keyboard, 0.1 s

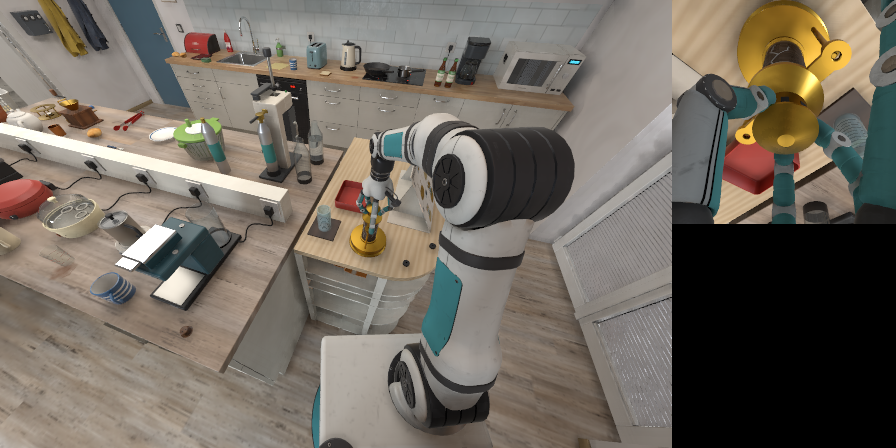R 136 579 559, 0 100 -1, -88 1 48, 35, tips 0 -24 146, 96 -31 142, 15 22 146, -15 21 146, -89 -29 145. Base. Camera 777, 0 76 65, 100 0 0

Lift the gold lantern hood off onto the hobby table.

> r6 x15
